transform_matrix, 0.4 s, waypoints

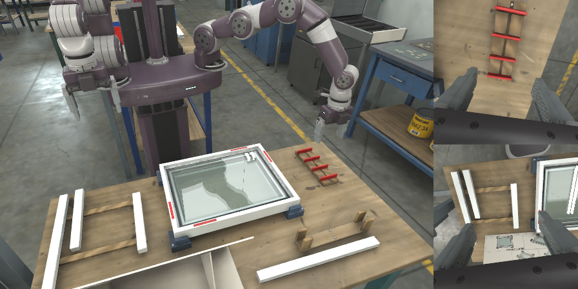R 333 -244 375, 0 0 -100, 0 100 0, 94. L 465 478 166, 1 0 -100, 10 100 0, 82. Base. Camera 1036 -189 741, -73 30 -61, 39 92 -1
right matrix: -1.000 0.000 -0.003 0.333 0.000 1.000 -0.001 -0.244 0.003 -0.001 -1.000 0.375; gripper: 0.094
left matrix: -0.995 0.099 0.005 0.465 0.099 0.995 0.003 0.478 -0.005 0.004 -1.000 0.166; gripper: 0.082
base: 0.000 0.000 0.000

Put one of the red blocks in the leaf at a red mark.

right matrix: -1.000 0.000 -0.001 0.333 0.000 1.000 0.000 -0.244 0.001 0.000 -1.000 0.310
left matrix: -0.995 0.099 0.006 0.464 0.099 0.995 0.004 0.476 -0.005 0.004 -1.000 0.093
